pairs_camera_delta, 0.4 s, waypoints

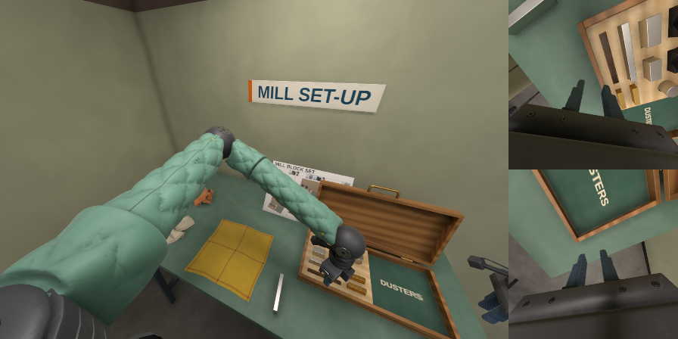R 647 393 469, 1 84 54, 61 -43 67, 26. L 266 379 588, 2 84 54, 86 -29 43, 33. Base. Head 22 32. Camera 1609, -1 -85 -53

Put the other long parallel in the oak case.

R: position x=+0 y=+0 z=+0 | L: position x=-51 y=-2 z=-1 rotation rx=+0.1 ry=+12.4 rz=+8.2 grip=+4 | base forward=+0 left=+0 turn_left=+0.0
